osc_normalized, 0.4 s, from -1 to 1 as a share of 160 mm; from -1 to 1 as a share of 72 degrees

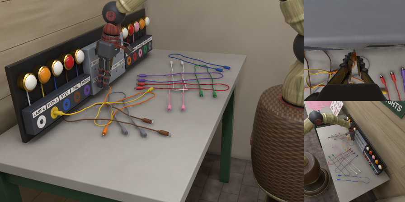R 761 109 864, 24 0 -97, 1 -100 0, 12. Base. Camera 127 1161 1331, 35 -84 -42, -93 -37 -4

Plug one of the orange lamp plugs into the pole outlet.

[0.050, 0.002, 0.014, 0.000, 0.000, 0.000, 0.90, 0.000, 0.000, 0.000]
